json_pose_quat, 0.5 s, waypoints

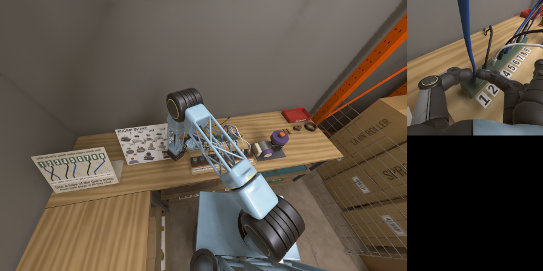R 674 288 94, 78 -50 -38, -54 -84 0, 6, tips 0 -17 158, 30 123 158, 0 12 161, -30 124 158. Base. Head 3 53. Camera 14 208 1004, 60 3 -80, 5 -100 0
{"arm": {"position": [0.674, 0.288, 0.094], "rotation": [0.155, 0.798, -0.237, 0.532], "gripper": 0.006, "thumb": [0.000, -0.017, 0.158], "index": [0.030, 0.123, 0.158], "middle": [0.000, 0.012, 0.161], "ring": [-0.030, 0.124, 0.158]}, "base": [0.000, 0.000, 0.000], "head": [0.054, 0.925]}

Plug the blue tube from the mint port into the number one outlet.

{"arm": {"gripper": 0.000, "thumb": [0.000, -0.003, 0.150], "index": [0.030, 0.119, 0.161], "middle": [0.000, -0.009, 0.147], "ring": [-0.030, 0.118, 0.163]}}
